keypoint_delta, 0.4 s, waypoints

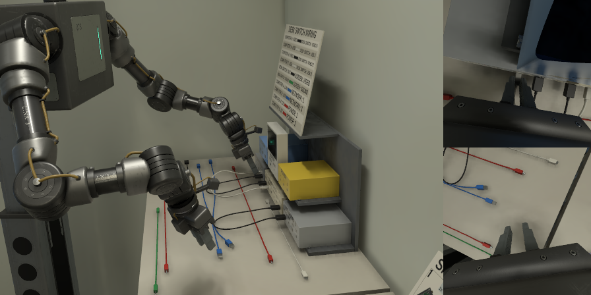R -65 569 1066, 32 91 28, 66 0 -75, 23. L 100 640 1768, 40 91 4, 11 0 -99, 11. Base. Camera 1486, -1 29 96, 100 5 0

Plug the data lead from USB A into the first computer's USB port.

R502501501500500499500500499 L502501500502498511504498489 B500500500
